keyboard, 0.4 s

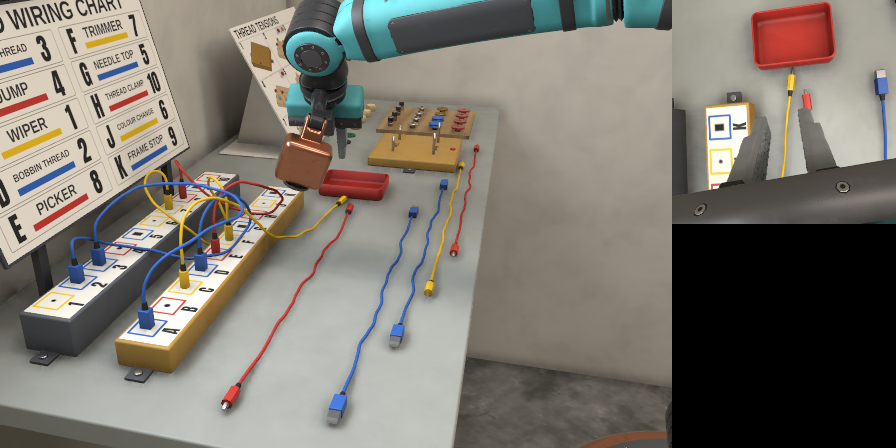R -8 332 1033, 7 87 49, 99 -1 -12, 27. Base. Camera 455, 0 41 91, 100 0 0

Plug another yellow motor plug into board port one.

> d6 f32 w18 e2 j1 x6
